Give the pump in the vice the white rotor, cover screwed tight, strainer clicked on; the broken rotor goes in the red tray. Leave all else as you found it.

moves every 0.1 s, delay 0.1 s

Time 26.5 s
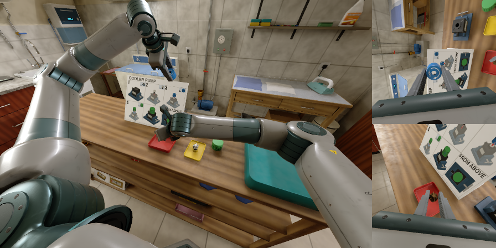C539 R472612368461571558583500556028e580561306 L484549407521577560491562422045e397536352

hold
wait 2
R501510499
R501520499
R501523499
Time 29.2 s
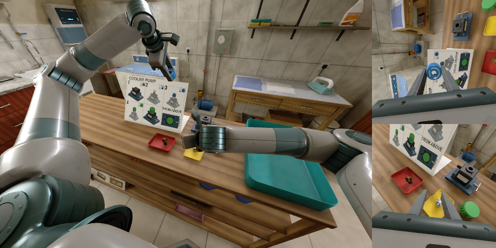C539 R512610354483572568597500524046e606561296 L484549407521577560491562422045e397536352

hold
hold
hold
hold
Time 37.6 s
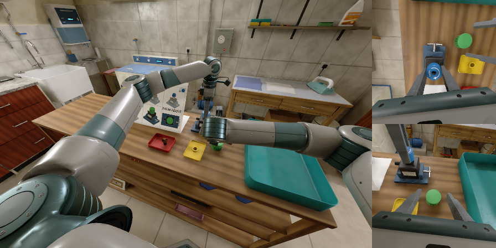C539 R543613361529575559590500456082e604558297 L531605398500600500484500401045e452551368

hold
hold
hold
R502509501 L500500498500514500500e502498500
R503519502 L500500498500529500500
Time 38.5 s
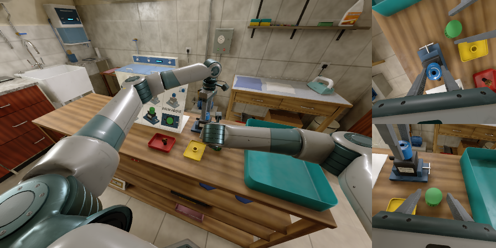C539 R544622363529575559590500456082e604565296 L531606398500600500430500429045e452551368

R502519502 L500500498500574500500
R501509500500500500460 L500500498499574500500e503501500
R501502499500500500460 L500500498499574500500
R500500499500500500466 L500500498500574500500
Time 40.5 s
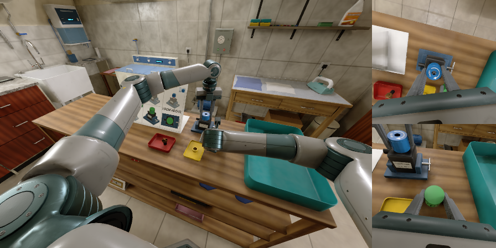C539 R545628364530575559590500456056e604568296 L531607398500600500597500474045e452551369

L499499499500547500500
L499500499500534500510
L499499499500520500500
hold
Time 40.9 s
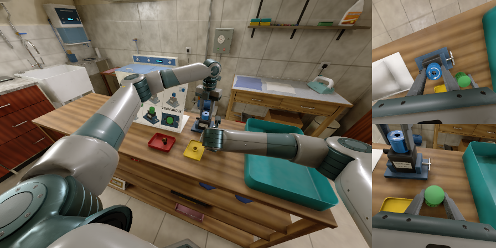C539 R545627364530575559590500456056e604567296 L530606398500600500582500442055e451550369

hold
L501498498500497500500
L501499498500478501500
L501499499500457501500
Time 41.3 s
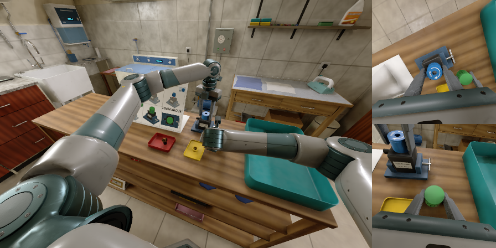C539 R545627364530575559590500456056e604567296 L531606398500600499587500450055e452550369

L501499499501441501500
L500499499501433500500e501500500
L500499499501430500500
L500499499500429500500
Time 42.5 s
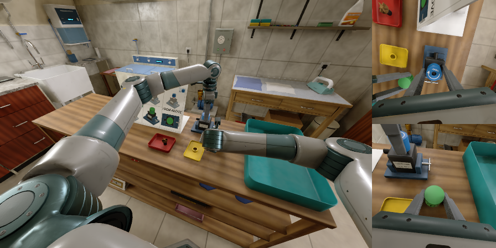C539 R545628364529575559590500456056e604568296 L531607398500600500487500599055e452551369

L500499498500429500500
L500499499500429500500e503501500
L500499499500429500500
L501498499501430500500
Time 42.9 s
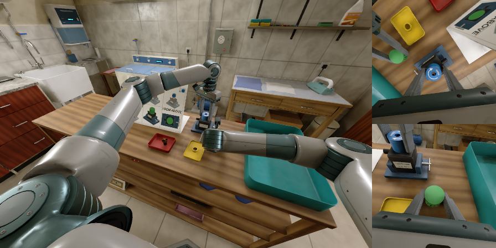C539 R545628364529575559590500456056e604568296 L531607398500600500414500551055e452552369

L500499498500430500500e502500500
L500499498500429500500
L500499498500429500500
L500499499500431500500
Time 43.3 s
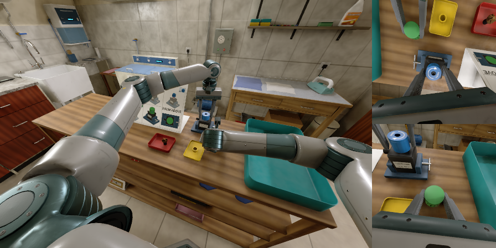C539 R545627364529575559590500456056e604568296 L531607398500600500401500485055e452552369

L501499499500443500500
L501499499500457500500e504500500
L501498498500475500500
hold
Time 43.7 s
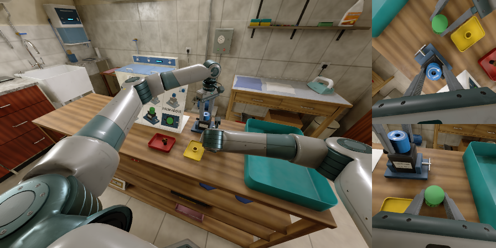C539 R545628364529575559590500456056e604568296 L531607398500600500424500435055e452552369

hold
L500499499500499500475
hold
hold
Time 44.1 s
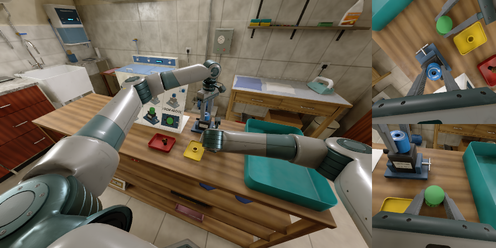C539 R545628364529575559590500456056e604568296 L531607398500600500426500433044e452552368

hold
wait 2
L500499498500521500500
L500499498500542500500
L500499498500559500500
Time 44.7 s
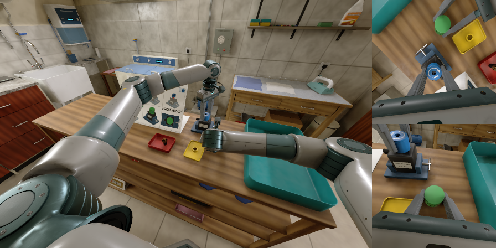C539 R545628364529575559590500456056e604568296 L531607398500600500415500447044e452552369

Re500501500 L500499498500566500500e503499500
L499499498500568500500
L499499498500569500500
L499499498500569500500
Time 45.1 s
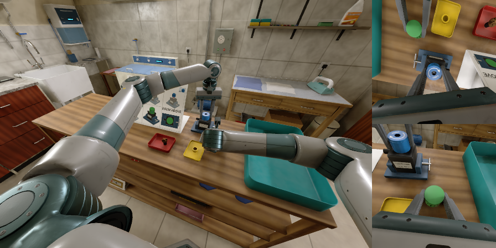C539 R545627364529575559590500456056e604567296 L531607398500600500402500519044e452551368

L499499498500569500500e502500500
L499499498500569500500
L499499498500569500500
L499499498500569500500e503499500
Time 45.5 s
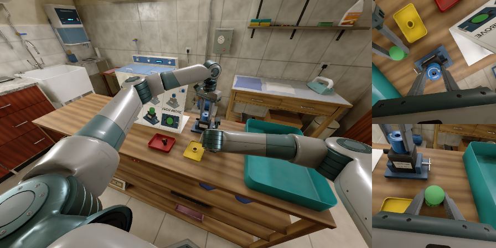C539 R545628364529575559590500456056e604568296 L531608398500600500442500582044e452552368

L499499498500569500500
L499499498500569500500
L499499498499569500500
L499499498499569500500e503499500
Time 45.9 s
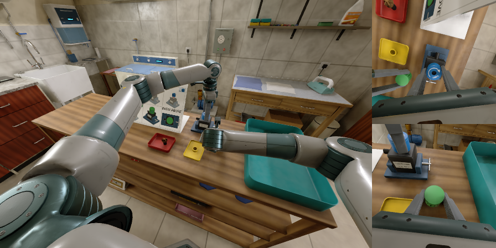C539 R545627364529575559590500456056e604567296 L531607398500600500515500599044e452551368

L499499498499569500500
L499499498499569500500
R501498499 L499499498499568500500
R501487499 L499499499500568500500e503500500
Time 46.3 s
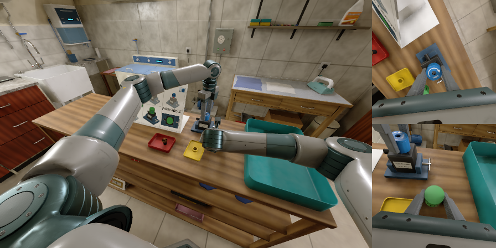C539 R545627364529575559590500456056e604567296 L531607398500600500585500553044e451551368

R501475499 L499499499500568501500
R500464499 L499499499500563501500
R500459498 L499499499500557501500
R500458498e502472501 L499499499500546500500
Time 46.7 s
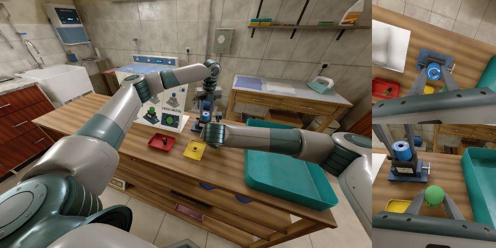C539 R545618364529575559590500456056e605562296 L531607398500600500600500493044e451550368

R500458499 L499499499500537500500
R500460499 L499499499500529501500
R500465499 L499499499500522501500
R500475499 L499499499500514501500
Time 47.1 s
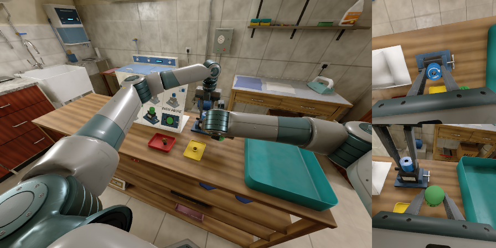C539 R545606364529575559590500456056e605553297 L531607398500600500591500459044e451551369

hold
hold
hold
hold
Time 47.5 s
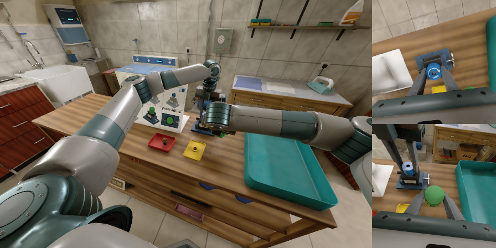C539 R545602364529575559590500456056e605551297 L531607398500600499589500455044e452551369

L500499499500500500500
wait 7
L500499499500500500517
hold
hold
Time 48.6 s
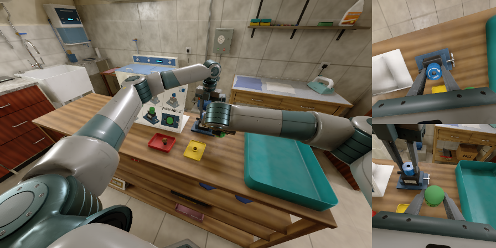C539 R545602364529575559590500456056e605551297 L531607398500600499589500455061e452551368

L500489498501502500500
L500474497
L494459496503502498500
L486451493505501494500
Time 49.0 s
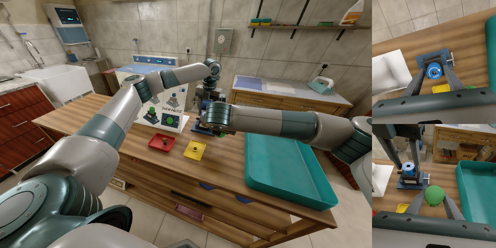C539 R545602364529575559590500456056e605551297 L531603398500600500588500453061e451548368

L474448491509501489500
L465449490512500485500
R495493506501499500500 L458451492514500483500e423491487
R488486518501497500500 L454453496514500482500
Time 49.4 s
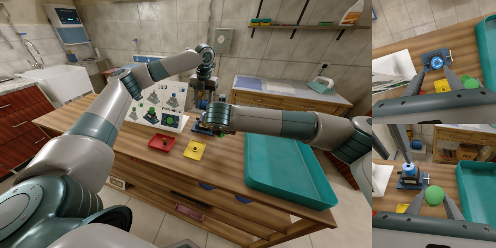C539 R545602365529575559590500456056e605551297 L521585396515598513588493452061e432544366

R481478534500495500500 L451455501514500481500
R476474547500494500500 L449458506514500481500
R476475557501493500500 L447462512514500481500
R478478563501493500500 L447464517514500481500
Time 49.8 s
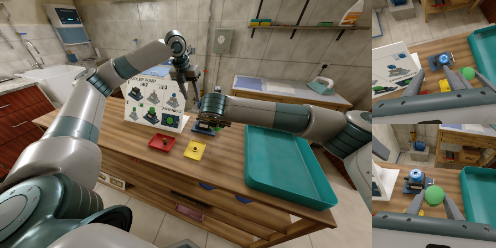C539 R539596376527575560592499460056e597547301 L507573397533591526585483451061e406544358

R482483562501493500500 L451468519513500483500
R487489555501494500500 L458473517512500486500
R492499541 L471481512508500491500
R496510525 L484489506505500495500
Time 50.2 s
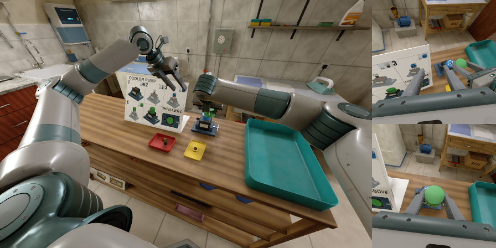C539 R533591397523576561594499467056e587545304 L491563404549578539581475447061e388548347

R499514511
L499498500
hold
R500500499
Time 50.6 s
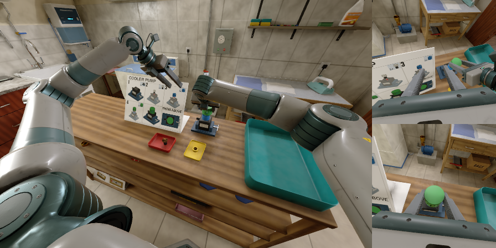C539 R533595400522575562595499467056e585548305 L489562405551576540581474447061e386548346

hold
hold
R500501499
R500503499
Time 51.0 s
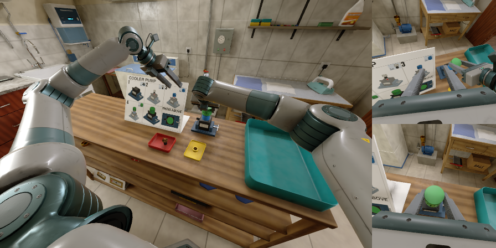C539 R533596400522575562595499467056e585548305 L489562405551576540581474447061e386548346

R500508499
R500513499
R500517499
R500519498
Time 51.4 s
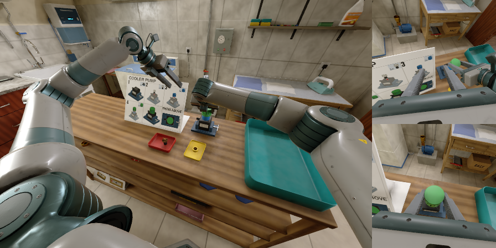C539 R533599401522575562595499467056e584550305 L489562405551576540581474447061e386548346

R500518498
R500517498
R501515498
R501514498
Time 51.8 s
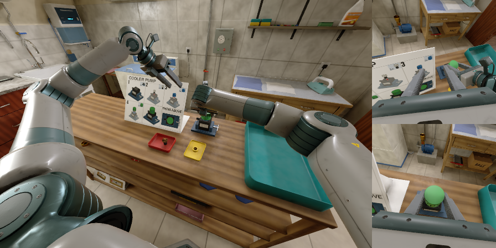C539 R532605400522575562595499467056e584554305 L489562405551576540581474447061e386548346

R501511498500499501500
R501510498
R501504498
R501498498
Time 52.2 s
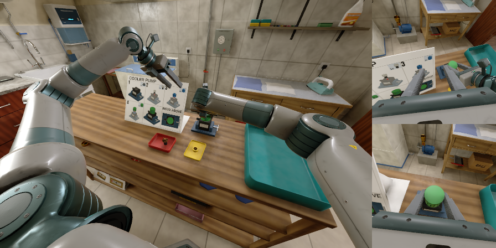C539 R533605401522574564595500468056e585555305 L489562405551576540581474447061e386548346

R501496498
hold
hold
hold
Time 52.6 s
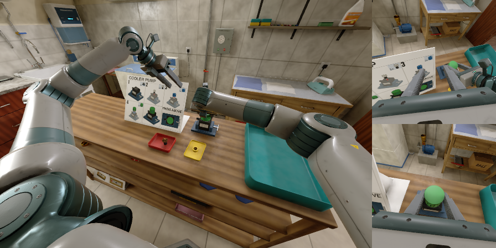C539 R532605400521574563595500468056e585554305 L489562405551576540581474447061e386548346

hold
R500498498500500500500
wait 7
R500499498500500500516
hold
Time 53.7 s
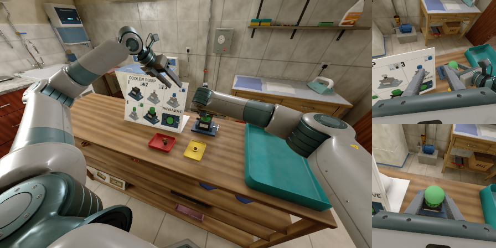C539 R532605400521574563595500468056e585554305 L489562405551576540581474447061e386548346

hold
hold
R501499499500500500506
R501489497
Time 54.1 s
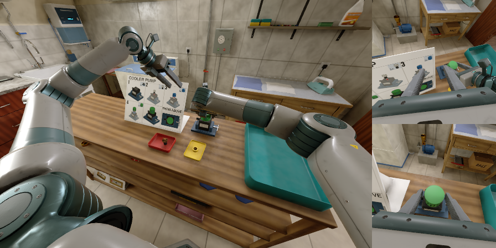C539 R532605400521574563595500468078e585554305 L489562405551576540581474447061e386548346

R501473495499500500508
R500456493
R498444491500500500504
R498444491
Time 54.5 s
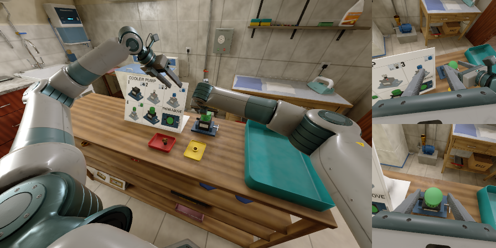C539 R532594399521575563595500468090e585548305 L489562405551576540581474447061e386548346

R498450492
R499465494
R499480496
hold
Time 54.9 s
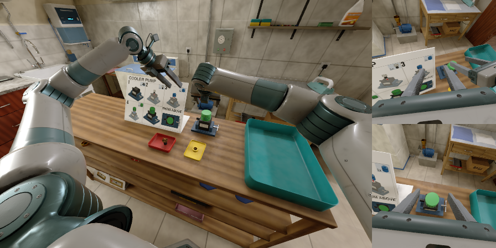C539 R532581397521575563595500468090e585540304 L489562405551576540581474447061e386548346

R500496498
hold
hold
hold
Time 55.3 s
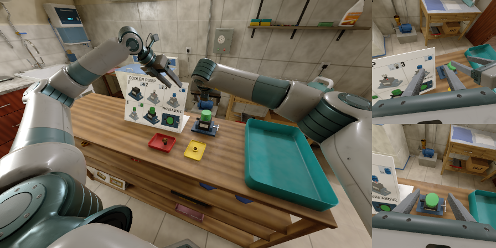C539 R532581397521575563595500468090e585540304 L489562405551576540581474447061e386548346

hold
hold
hold
hold
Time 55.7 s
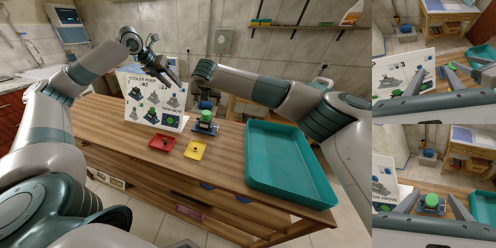C539 R532581397521575563595500468090e585540304 L489562405551576540581474447061e386548346

hold
hold
hold
hold
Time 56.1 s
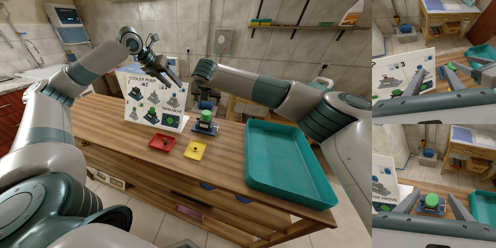C539 R532581397521575563595500468090e585540304 L489562405551576540581474447061e386548346

done
